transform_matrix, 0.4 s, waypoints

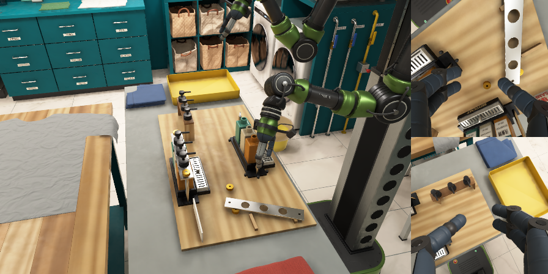R 515 -304 406, 43 -25 -87, -35 -93 9, 36, tips 0 -27 146, 12 25 146, -12 25 146. L 512 188 164, 3 -1 -100, 61 79 2, 51, tips 0 35 146, 12 -33 147, -12 -33 146. Base. Camera 856 943 835, -16 -79 -59, -98 21 -1
right matrix: 0.832 -0.353 0.428 0.515 -0.267 -0.931 -0.249 -0.304 0.486 0.093 -0.869 0.406; gripper: 0.036; thumb: 0.000 -0.027 0.146; index: 0.012 0.025 0.146; middle: -0.012 0.025 0.146
left matrix: -0.792 0.609 0.033 0.512 0.609 0.793 -0.005 0.188 -0.030 0.016 -0.999 0.164; gripper: 0.051; thumb: 0.000 0.035 0.146; index: 0.012 -0.033 0.147; middle: -0.012 -0.033 0.146
base: 0.000 0.000 0.000

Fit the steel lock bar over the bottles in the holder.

right matrix: 0.832 -0.353 0.428 0.516 -0.267 -0.931 -0.249 -0.303 0.486 0.093 -0.869 0.406; thumb: 0.000 -0.028 0.146; index: 0.012 0.026 0.146; middle: -0.012 0.026 0.146
left matrix: -0.908 0.418 0.015 0.528 0.418 0.908 0.003 0.281 -0.012 0.009 -1.000 0.098; gripper: 0.057; thumb: 0.000 0.038 0.146; index: 0.012 -0.037 0.146; middle: -0.012 -0.037 0.146
